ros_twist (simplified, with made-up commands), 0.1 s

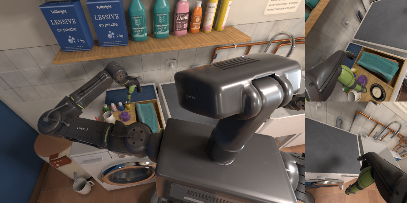R 426 -286 213, 0 18 -98, 100 1 1, 71, tips 14 -12 123, 15 105 124, 6 44 74, -9 40 66, -21 39 60. L 349 370 251, -14 3 -99, -98 14 14, 96, tips 15 12 123, 24 -106 124, 6 -106 125, -10 -40 66, -22 -39 60. Base. Camera -166 101 788, 67 21 -72, 26 -96 -5

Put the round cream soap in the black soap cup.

finished: true
